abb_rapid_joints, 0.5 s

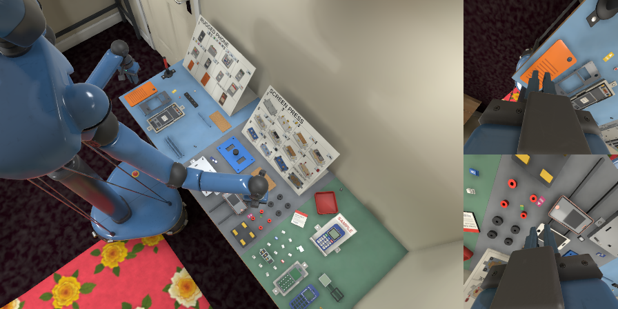R joints 48 24 80 1 -103 88, 442 -583 85, 0 0 -100, -70 71 1, 15. L joints 13 -12 125 1 -111 22, 366 275 90, 0 0 -100, 57 -82 0, 12. Torso joints 748. Base. Camera 147 -804 1407, 25 32 -92, 79 -61 0
T_ROB_R: MoveAbsJ [47.7,24.0,79.9,1.0,-103.3,87.9], vmax, fine, tool0;
T_ROB_R: g_MoveTo 15.4;
T_ROB_L: MoveAbsJ [13.0,-12.5,125.4,0.5,-111.5,22.0], vmax, fine, tool0;
T_ROB_L: g_MoveTo 11.6;
Set_torso [747.9];
Set_base [0.0,0.0,0.0];

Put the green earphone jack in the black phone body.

T_ROB_R: MoveAbsJ [51.6,31.3,62.9,1.0,-93.2,98.4], vmax, fine, tool0;
T_ROB_L: MoveAbsJ [13.1,-12.4,125.3,0.5,-111.5,22.0], vmax, fine, tool0;
Set_base [0.0,-0.1,0.0];
